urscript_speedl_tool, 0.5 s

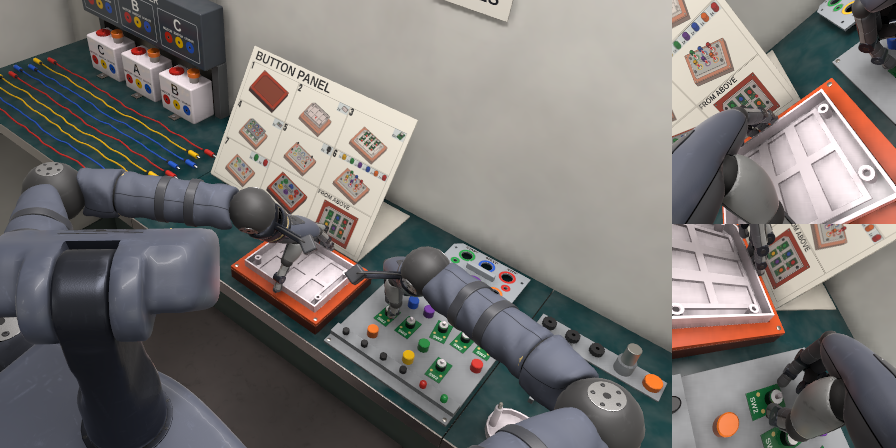R 154 844 743, 0 100 0, -6 0 100, 10, tips 15 30 124, 15 65 125, 6 43 74, -10 40 66, -22 39 60. L -7 834 819, 3 100 -1, -63 1 -78, 96, tips 17 24 117, 22 -119 117, 4 -118 119, -12 -118 115, -28 -106 101. Camera 1724, 4 66 75, 100 -6 0

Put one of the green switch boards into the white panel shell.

speedl(in_tool([-0.001, -0.001, 0.015, 0.00, 0.00, 0.00]), a=5) # right
rq_move(248) # right
set_thumb([0.000, 0.004, -0.002]) # right
set_index([0.000, -0.007, -0.002]) # right
set_middle([0.000, 0.000, -0.006]) # right
set_ring([0.000, 0.001, -0.004]) # right
set_little([0.001, 0.001, -0.004]) # right
speedl(in_tool([-0.002, 0.000, -0.040, 0.00, 0.00, 0.03]), a=5) # left
rq_move(0) # left
set_thumb([-0.007, 0.016, -0.011]) # left
set_index([0.000, -0.015, -0.011]) # left
set_middle([0.000, -0.016, -0.013]) # left
set_ring([0.000, -0.018, -0.014]) # left
set_little([-0.002, -0.024, -0.020]) # left
